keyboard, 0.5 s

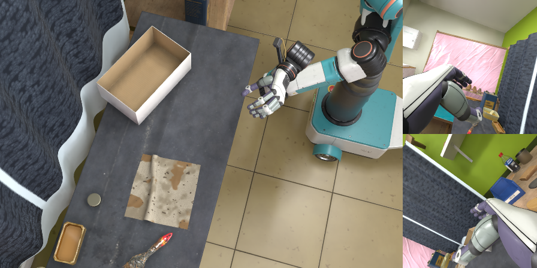R 258 1389 1200, -52 -6 -85, -85 8 52, 93, tips 15 -10 122, 21 103 119, 4 105 123, -13 105 119, -28 101 98. L 156 1367 637, -88 30 -36, -18 50 85, 62, tips 15 -9 122, 21 -85 123, 4 -87 123, -12 -87 120, -28 -89 104. Camera 2512, 1 93 36, 100 -1 0

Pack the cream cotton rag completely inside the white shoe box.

L> a60 f53 s23 k11 e9 l16 x1 thumb -1 6 0 index -1 -5 -2 middle 0 1 0
